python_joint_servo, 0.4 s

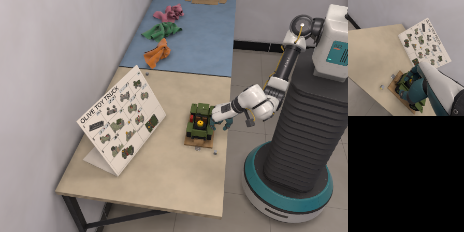R joints 42 5 87 -36 -111 41, 520 -365 947, -18 -7 -98, 41 -91 -1, 16, tips 15 25 124, 15 68 125, 6 44 74, -10 40 66, -22 39 60. Torso joints 311. Base. Camera 1391 -145 1877, -64 -32 -70, -44 90 -1
arm.servo_j([0.733, 0.081, 1.514, -0.632, -1.941, 0.724])
arm.gripper.move(0.016)
arm.move_thumb(0.015, 0.025, 0.124)
arm.move_index(0.015, 0.068, 0.125)
arm.move_middle(0.006, 0.044, 0.074)
arm.move_ring(-0.010, 0.040, 0.066)
arm.move_little(-0.022, 0.039, 0.060)
torso.move(0.311)
base.move(0.000, 0.000, 0.000)

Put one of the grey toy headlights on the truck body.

arm.servo_j([0.716, 0.060, 1.184, -0.682, -1.844, 1.005])
arm.move_thumb(0.015, 0.026, 0.125)
arm.move_middle(0.007, 0.044, 0.073)
arm.move_little(-0.021, 0.039, 0.059)
base.move(0.000, 0.000, 0.001)
